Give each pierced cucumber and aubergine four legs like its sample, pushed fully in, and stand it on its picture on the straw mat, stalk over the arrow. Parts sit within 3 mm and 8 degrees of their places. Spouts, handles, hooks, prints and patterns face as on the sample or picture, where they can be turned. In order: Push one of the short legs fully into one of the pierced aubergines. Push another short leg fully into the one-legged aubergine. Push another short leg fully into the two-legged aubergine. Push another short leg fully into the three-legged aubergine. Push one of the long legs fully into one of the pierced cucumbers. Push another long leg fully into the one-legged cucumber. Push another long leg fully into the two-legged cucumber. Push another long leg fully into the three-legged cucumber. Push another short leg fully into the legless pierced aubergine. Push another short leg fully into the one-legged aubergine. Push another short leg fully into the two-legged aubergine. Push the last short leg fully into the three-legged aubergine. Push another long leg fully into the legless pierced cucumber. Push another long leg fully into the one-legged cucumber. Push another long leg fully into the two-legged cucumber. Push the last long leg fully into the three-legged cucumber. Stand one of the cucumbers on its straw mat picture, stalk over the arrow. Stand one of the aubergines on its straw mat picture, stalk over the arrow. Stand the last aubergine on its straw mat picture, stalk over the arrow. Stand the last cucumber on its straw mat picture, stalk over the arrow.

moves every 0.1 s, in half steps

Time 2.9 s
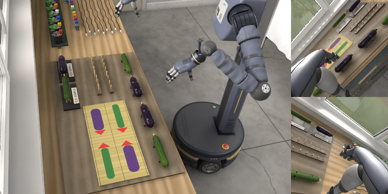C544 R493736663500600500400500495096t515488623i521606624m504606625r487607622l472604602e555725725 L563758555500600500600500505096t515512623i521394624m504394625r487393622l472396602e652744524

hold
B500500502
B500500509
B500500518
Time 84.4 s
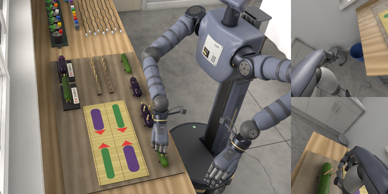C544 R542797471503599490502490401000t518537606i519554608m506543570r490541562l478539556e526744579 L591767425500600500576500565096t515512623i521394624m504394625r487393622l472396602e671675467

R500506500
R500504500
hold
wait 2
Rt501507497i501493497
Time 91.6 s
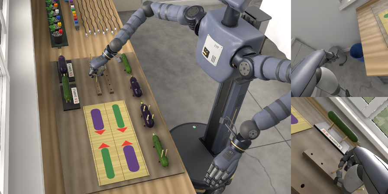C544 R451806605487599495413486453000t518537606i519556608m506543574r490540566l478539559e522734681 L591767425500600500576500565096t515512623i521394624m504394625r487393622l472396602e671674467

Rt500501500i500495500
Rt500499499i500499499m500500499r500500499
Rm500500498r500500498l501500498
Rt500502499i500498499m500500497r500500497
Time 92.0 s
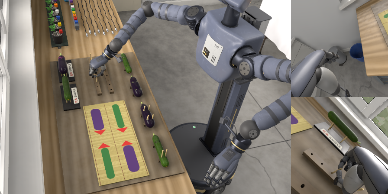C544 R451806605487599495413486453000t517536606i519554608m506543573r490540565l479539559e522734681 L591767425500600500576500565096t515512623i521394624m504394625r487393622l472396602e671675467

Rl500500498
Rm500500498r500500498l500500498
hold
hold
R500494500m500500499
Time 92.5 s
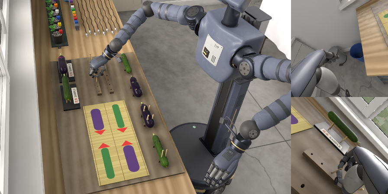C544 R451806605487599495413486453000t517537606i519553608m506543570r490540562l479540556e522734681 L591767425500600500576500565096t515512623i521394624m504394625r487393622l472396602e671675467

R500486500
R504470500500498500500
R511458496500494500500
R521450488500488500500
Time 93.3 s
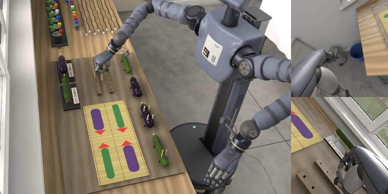C544 R460792597488599494421487440000t517537606i519553608m506543570r490540562l479540556e523730683 L591767425500600500576500565096t515512623i521394624m504394625r487393622l472396602e671675467

R561496413501480498500
R562500412501480498500e472514459
R563498410500480500500e470514454
R562498412500480500500
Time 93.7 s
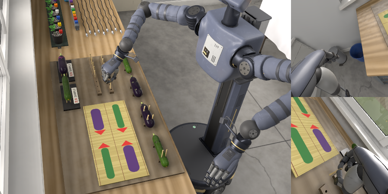C544 R475791576490599493433488427000t517537606i519553608m506543570r490540562l479540556e517733674 L591767425500600500576500565096t515512623i521394624m504394625r487393622l472396602e671674467

R562500412501480498500
R562500412501480498500
R562498412500480500500
R564498412500480500500e477518430
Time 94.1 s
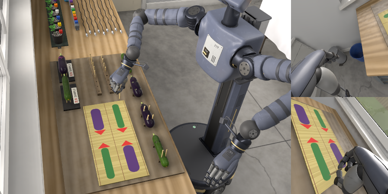C544 R489791557492599492444489418000t517537606i519553608m506543570r490540562l479540556e511738661 L591767425500600500576500565096t515512623i521394624m504394625r487393622l472396602e671674467

R564500412501482498500e477512426
R561500413501482498500
R561498413500480500500
R562498412500480500500
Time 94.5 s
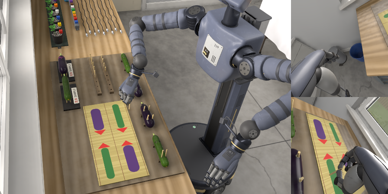C544 R503791537493599492457490410000t517537606i519553608m506543570r490540562l479540556e507741644 L591767425500600500576500565096t515512623i521394624m504394625r487393622l472396602e671674467

R562500412502480501500
R562498412500480500500e496504411
R562498412501480498500
R561498413501480498500
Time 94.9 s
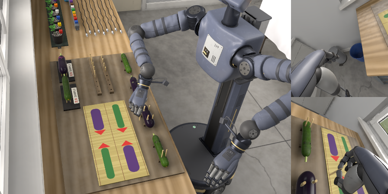C544 R516791518495600492471491405000t517537606i519553608m506543570r490540562l479540556e507743624 L591767425500600500576500565096t515512623i521394624m504394625r487393622l472396602e671674467

R563500414500480500500
R563500419500480500500
R562502427500478500500e519498423
R559506443500476500500e516494439
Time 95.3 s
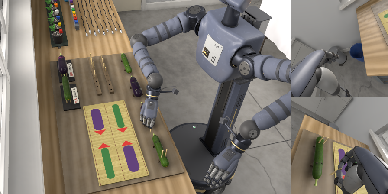C544 R528791502496600492484492402000t517537606i519553608m506543570r490540562l479540556e511744605 L591767425500600500576500565096t515512623i521394624m504394625r487393622l472396602e671674467

R555508461500474500500e514498458
R542508475501480498500e511498470
R526506486499486497500
R511504496
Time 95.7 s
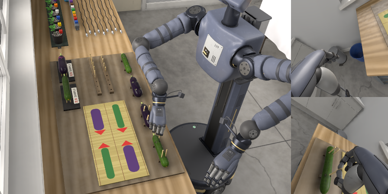C544 R539793494498600492501492400000t517537606i519553608m506543570r490540562l479540556e513743598 L591767425500600500576500565096t515512623i521394624m504394625r487393622l472396602e671674467

hold
hold
hold
R502504501
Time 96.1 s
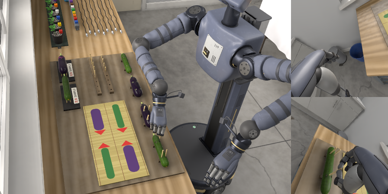C544 R540793494499600492502492400000t517537606i519553608m506543570r490540562l479540556e513743598 L591767425500600500576500565096t515512623i521394624m504394625r487393622l472396602e671674467

R502510501498500499500
R500514500496500498500
R499514502
R499514502498500499500
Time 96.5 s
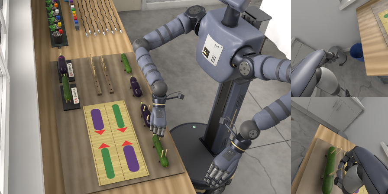C544 R540796494499600490502490400000t517537606i519553608m506543570r490540562l479540556e514745599 L591767425500600500576500565096t515512623i521394624m504394625r487393622l472396602e671674467

R499512502
R500510500
R498506499
R500504500
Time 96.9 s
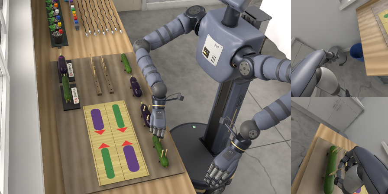C544 R540798494500599490502490401000t517537606i519553608m506543570r490540562l479540556e514747599 L591767425500600500576500565096t515512623i521394624m504394625r487393622l472396602e671674467

hold
hold
hold
Rt502507497i502493496
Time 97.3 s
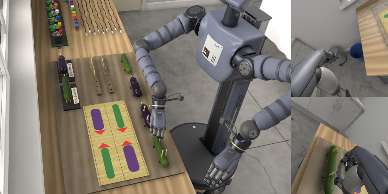C544 R540798494500599490502490401000t517537606i519553608m506543570r490540562l479540556e514747599 L591767425500600500576500565096t515512623i521394624m504394625r487393622l472396602e671674467

Rt503515492i503486491m500500499r500501499l500501499
R500504500t504522485i505480484m500500497r500501498l500501498
R499508502t504522485r500500497
R499510502t504523484i505479483m500500497r500500497l501501498
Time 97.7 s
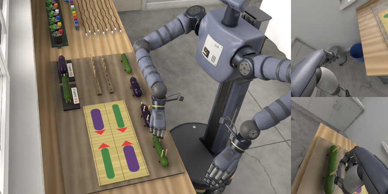C544 R540799494500599490502490401000t518538606i519553608m506543567r490541560l478541554e514747599 L591767425500600500576500565096t515512623i521394624m504394625r487393622l472396602e671674467

R499512502m500500497l500501498
R499514502r500501498l500501498
R499514502m500501498r500501498l500501498
R499516502
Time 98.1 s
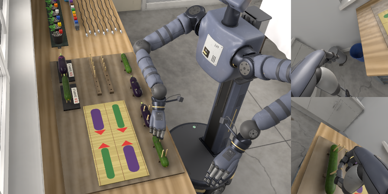C544 R540800494500599489502489401000t518538606i519553608m507544564r490542557l478542552e515748600 L591767425500600500576500565096t515512623i521394624m504394625r487393622l472396602e671674467

R499518502
R497522501m500501499r499501499
R497522503
R498520504
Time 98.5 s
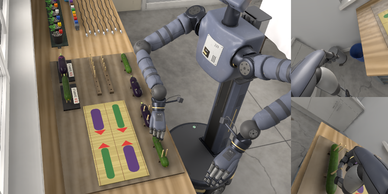C544 R540801494500599489502489401000t518538606i519553608m507545563r490542556l478542551e515749600 L591767425500600500576500565096t515512623i521394624m504394625r487393622l472396602e671674467

R498522504
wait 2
R497518503t502512494i503488493
R497516503t500500501i500499500
R497510501t500498500i500501500
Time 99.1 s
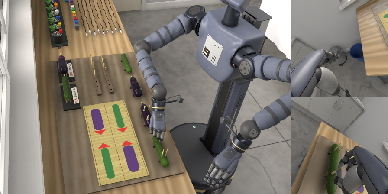C544 R540802494500599490502490401000t518538606i519553608m507545563r490542556l478542551e515749600 L591767425500600500576500565096t515512623i521394624m504394625r487393622l472396602e671675467

R500498500500500500500t500497500i500503500
R503488499t500495500i499505500
R502484501497500501500t500494501i499508500m500499503r500499502l500499501
R501480503t500497500m500499506r500499504l501498505
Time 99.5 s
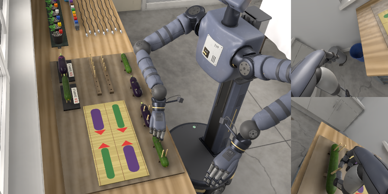C544 R540801494500599489502489401003t518533606i518558608m507545563r490542557l478542551e515749600 L591767425500600500576500565096t515512623i521394624m504394625r487393622l472396602e671674467

R495476506500502500500t500499500l500499503
R481474522501506498500m500500506r500499506l501497504
R470476541501510498500m500500505l501498503
R453486564500516500500m500499504r500499505l501499504e477492566
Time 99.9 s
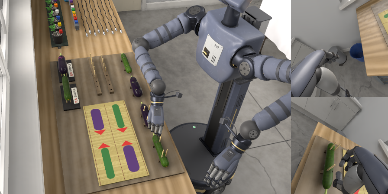C544 R538796498500599489499489401005t518532606i518562608m507544570r490541562l478539556e512747605 L591767425500600500576500565096t515512623i521394624m504394625r487393622l472396602e671674467

R440496578498520499500m500500502r500500502e476492583
R434502587498522499500m500500502r500500502
R434502587501522498500l500500501
R434502587501522498500
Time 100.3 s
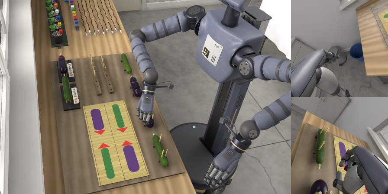C544 R523795517498599488482488402005t518532606i518562608m507544574r490540566l479539559e508746624 L591767425500600500576500565096t515512623i521394624m504394625r487393622l472396602e671674467

R434502587501522498500
R436502588501522498500
R434502587500522500500e506484584
R434502587500522500500e509480581
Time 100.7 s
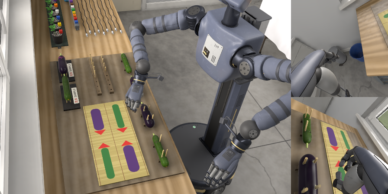C544 R509796536497599488466488407005t518532606i518562608m507544574r490540566l479539560e508744644 L591767425500600500576500565096t515512623i521394624m504394625r487393622l472396602e671674467

R434502587501522498500e515482579
R435502585501522498500e518482576
R435502585500522500500e521480571
R434500587500524500500e522478567
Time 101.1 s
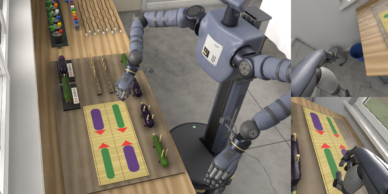C544 R494796554496599489450488414005t518532606i518562608m507544574r490540566l479539560e512740661 L591767425500600500576500565096t515512623i521394624m504394625r487393622l472396602e671674467

R434502587501524498500e523478561
R434502587501522498500e525478557
R434502587500522500500e524474553
R434502587500522500500e525478546
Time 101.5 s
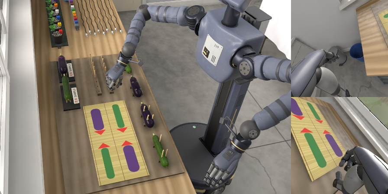C544 R480796573495599490436489424005t518532606i518562608m507544574r490540566l479539560e517735674 L591767425500600500576500565096t515512623i521394624m504394625r487393622l472396602e671674467

R434502587500522500500e524482539
R434502587501522498500e523482537
R433500584500522500500e519480531
R433500584500524500500
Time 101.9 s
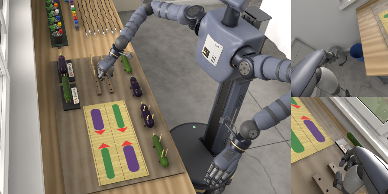C544 R467797590494599490426489434005t518532606i518562608m507544574r490540566l479539560e522731682 L591767425500600500576500565096t515512623i521394624m504394625r487393622l472396602e671674467

R435502585500524500500
R438504584500522500500
R443508577500520500500
R457516557500514500500
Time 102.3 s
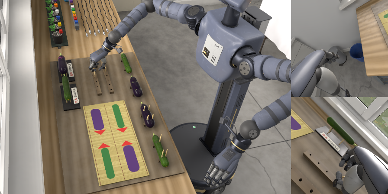C544 R451798610493599491415489449005t518532606i518562608m507544574r490540566l479539560e525729686 L591767425500600500576500565096t515512623i521394624m504394625r487393622l472396602e671674467

R472526538500510500500
R486532516
R496532505
R501524498
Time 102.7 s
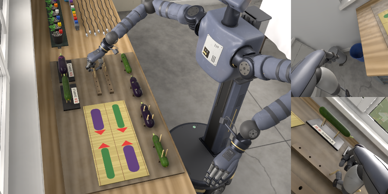C544 R447804615493599491412489453005t518532606i518562608m507544574r490540566l479539560e525731685 L591767425500600500576500565096t515512623i521394624m504394625r487393622l472396602e671674467

R501516498
R500508500
hold
hold
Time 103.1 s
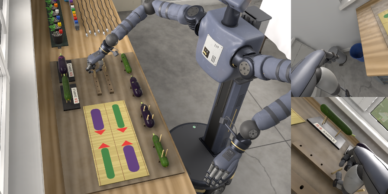C544 R447806615493599491412489453005t518532606i518562608m507544574r490540566l479539560e524732684 L591767425500600500576500565096t515512623i521394624m504394625r487393622l472396602e671674467

hold
R502500501t500505500i501495500
R502502501
Ri500495500
Ri500495500
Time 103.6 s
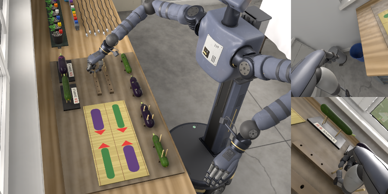C544 R448806615493599491412489453000t518537606i519557608m507544574r490540566l479539560e525732684 L591767425500600500576500565096t515512623i521394624m504394625r487393622l472396602e671674467

Ri500495500
Rt500501501i501495500
Rt500499499i500499499m500500499r500500499l500500499
Rm500500498r500500498l500501498
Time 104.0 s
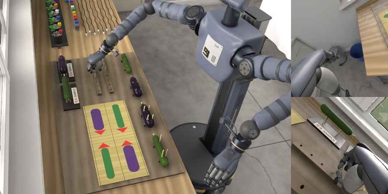C544 R448806615493599491412489453000t517536606i519554608m507544574r490540566l478539559e525732684 L591767425500600500576500565096t515512623i521394624m504394625r487393622l472396602e671674467

Rt500502499i500498499m500500497r500500497
Rm500500497l501501498
Rr500501498
hold
Rm500500499l500500499
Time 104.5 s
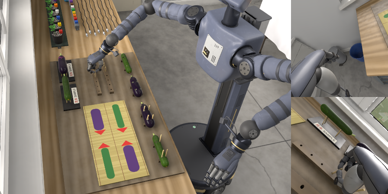C544 R448806615493599491412489453000t517537606i519553608m507544571r490541563l479540557e525732684 L591767425500600500576500565096t515512623i521394624m504394625r487393622l472396602e671674467

R500494500r500500499
R500486500
R502472501500498500500
R508460497500494500500
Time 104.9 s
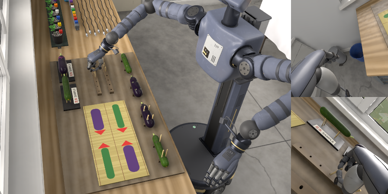C544 R448803615493599491413489452000t517537606i519553608m507544570r490541562l479540556e525730685 L591767425500600500576500565096t515512623i521394624m504394625r487393622l472396602e671674467

R518452489500488500500
R529450476500484500500
R541460457502480501500
R550474437502478501500
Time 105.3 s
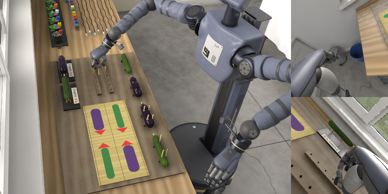C544 R455793608493599491420489441000t517537606i519553608m507544570r490541562l479540556e526727687 L591767425500600500576500565096t515512623i521394624m504394625r487393622l472396602e671674467

R557490423500480500500e488500488
R560498415500480500500
R558500414502480501500
R558502414500482500500
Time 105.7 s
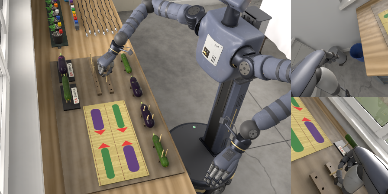C544 R468792590494599491430489430000t517537606i519553608m507544570r490541562l479540556e523729683 L591767425500600500576500565096t515512623i521394624m504394625r487393622l472396602e671674467

R560502415500482500500
R560502415500482500500
R558500414500482500500
R558500414502482501500e469518447
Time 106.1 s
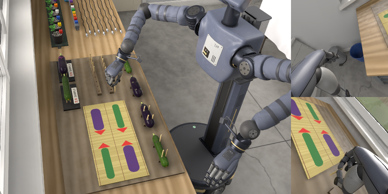C544 R480792574495599490438489422000t517537606i519553608m507544570r490541562l479540556e517734674 L591767425500600500576500565096t515512623i521394624m504394625r487393622l472396602e671674467

R558500414501482503500e469516442
R559500413499482502500
R560500415500482500500
R558500414502482501500
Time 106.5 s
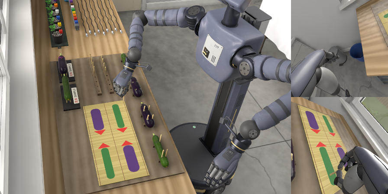C544 R494792553495599491451489413000t517537606i519553608m507544570r490541562l479540556e511739661 L591767425500600500576500565096t515512623i521394624m504394625r487393622l472396602e671674467

R558502414502482501500
R558502414500482500500
R560500415499480502500e485512421
R560498415499480502500e490510416
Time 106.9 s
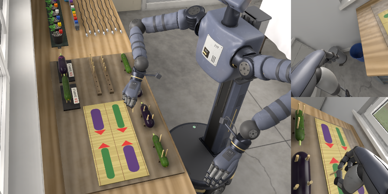C544 R507793534496599490464490407000t517537606i519553608m507544570r490541562l479540556e508743644 L591767425500600500576500565096t515512623i521394624m504394625r487393622l472396602e671674467

R558500414500482500500e493508413
R558502414500482500500
R558500414500482500500
R559500417502482501500
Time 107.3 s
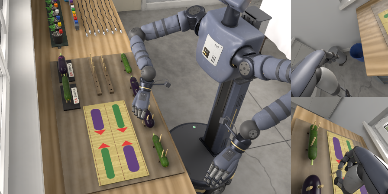C544 R521793515497600491477490403000t517537606i519553608m507544570r490541562l479540556e507745624 L591767425500600500576500565096t515512623i521394624m504394625r487393622l472396602e671674467

R559502423501480503500
R559504432499478502500
R557506447500476500500e513498442
R552508462499476502500e511496457
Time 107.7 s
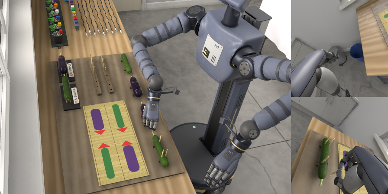C544 R533794502497600491494491401000t517537606i519553608m507544570r490541562l479540556e510745608 L591767425500600500576500565096t515512623i521394624m504394625r487393622l472396602e671674467

R539508478499482502500e508498473
R525506489500488500500
R512502497
R504502500500498500500
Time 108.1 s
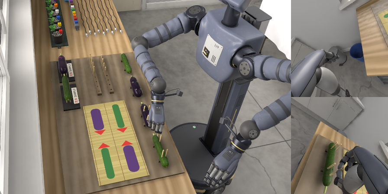C544 R538795499498600491502491400000t517537606i519553608m507544570r490541562l479540556e512745604 L591767425500600500576500565096t515512623i521394624m504394625r487393622l472396602e671674467

hold
hold
R498498495
R496498489
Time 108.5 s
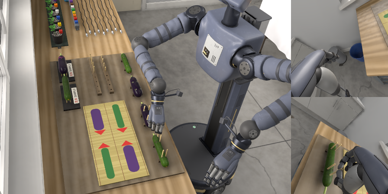C544 R538795499498600491502491400000t517537606i519553608m507544570r490541562l479540556e512745603 L591767425500600500576500565096t515512623i521394624m504394625r487393622l472396602e671674467

R496498480497500501500
R495498476497500503500
R495500478
R495502482499500502500
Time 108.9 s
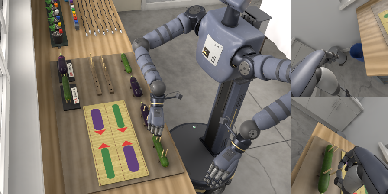C544 R537795494496599490503490401000t517537606i519553608m507544570r490541562l479540556e513745600 L591767425500600500576500565096t515512623i521394624m504394625r487393622l472396602e671674467

R498504490
R499508497
R499510502
R499512502
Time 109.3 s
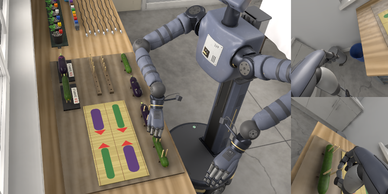C544 R537797493496599490503490401000t517537606i519553608m507544570r490541562l479540556e514746599 L591767425500600500576500565096t515512623i521394624m504394625r487393622l472396602e671674467

R499510502
R500506500
hold
hold
